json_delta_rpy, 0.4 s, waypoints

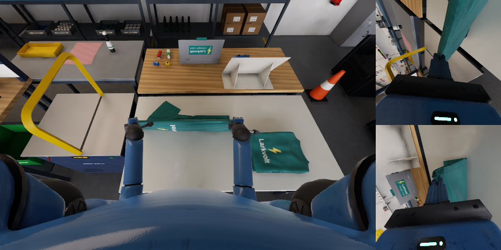R 547 -283 219, 73 -18 -66, -67 -1 -74, 4. L 542 330 218, 68 38 -63, -67 -1 -74, 4. Base. Head 0 60. Camera 97 0 953, 50 0 -87, 0 -100 0

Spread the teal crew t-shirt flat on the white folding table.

{"right": {"position": {"x": -12.3, "y": -0.2, "z": -10.9}, "rotation": {"roll": -0.4, "pitch": 0.6, "yaw": -0.4}, "grip": 0.00}, "left": {"position": {"x": -12.6, "y": 0.2, "z": -10.8}, "rotation": {"roll": 0.0, "pitch": 0.6, "yaw": -0.1}, "grip": 0.00}}
